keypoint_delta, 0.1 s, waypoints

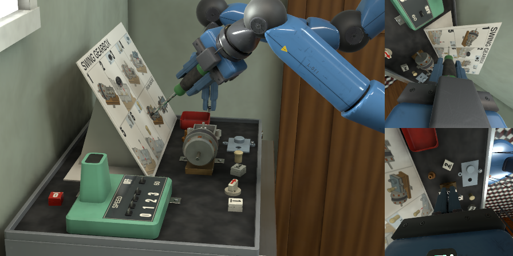R 50 487 1468, 0 100 0, 99 0 -10, 8. L 1 358 1219, -58 67 46, -53 -74 42, 30. Base. Camera 596, 1 35 94, 100 -2 0

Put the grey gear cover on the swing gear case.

R520510510508500499492500501 L500500500516523487485479512 B500500500
